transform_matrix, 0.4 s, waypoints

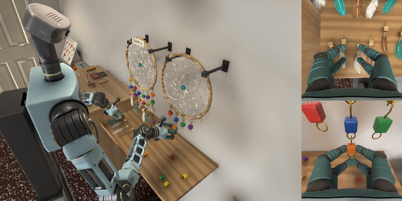R 545 -73 182, 90 17 -41, 19 -98 0, 14, tips 19 -16 130, 19 15 130, -19 6 128, -19 -5 127. L 348 286 98, 53 10 -84, 15 -99 -2, 29, tips 19 23 131, 19 -23 131, -19 -22 131, -19 22 131. Base. Camera 100 -715 874, 37 76 -54, 90 -44 -1
right matrix: 0.398 0.187 0.898 0.545 0.080 -0.982 0.170 -0.073 0.914 0.004 -0.405 0.182; gripper: 0.014; thumb: 0.019 -0.016 0.130; index: 0.019 0.015 0.130; middle: -0.019 0.006 0.128; ring: -0.019 -0.005 0.127
left matrix: 0.834 0.153 0.530 0.348 0.120 -0.988 0.096 0.286 0.539 -0.016 -0.842 0.098; gripper: 0.029; thumb: 0.019 0.023 0.131; index: 0.019 -0.023 0.131; middle: -0.019 -0.022 0.131; ring: -0.019 0.022 0.131
base: 0.000 0.000 0.000

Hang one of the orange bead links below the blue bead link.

right matrix: 0.398 0.188 0.898 0.545 0.079 -0.982 0.170 -0.073 0.914 0.004 -0.406 0.175; gripper: 0.000; thumb: 0.019 -0.004 0.125; index: 0.019 -0.005 0.121; middle: -0.019 -0.005 0.122; ring: -0.019 0.006 0.121
left matrix: 0.834 0.153 0.531 0.348 0.119 -0.988 0.097 0.286 0.539 -0.018 -0.842 0.098; thumb: 0.019 0.022 0.132; middle: -0.019 -0.023 0.131; ring: -0.019 0.023 0.131
